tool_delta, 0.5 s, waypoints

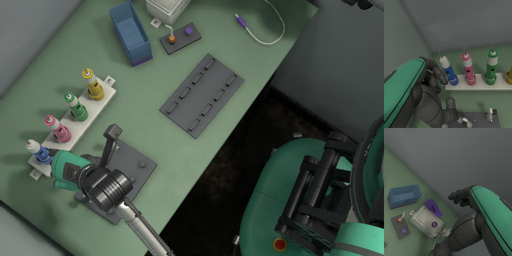R 30 955 615, 0 100 0, -91 0 42, 96, tips 15 -12 123, 21 106 124, 4 106 125, -13 107 122, -28 104 102. L -224 1120 233, 3 94 33, 98 3 -19, 14, tips 18 -27 107, 18 -68 108, 7 -44 74, -10 -40 65, -21 -39 60. Base. Camera 1309, 1 97 26, 100 -2 0

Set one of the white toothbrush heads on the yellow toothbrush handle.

R500500500500500500500 L392519544507523481499t500500500i500500500m500500500r500500500l500500500 B500500500
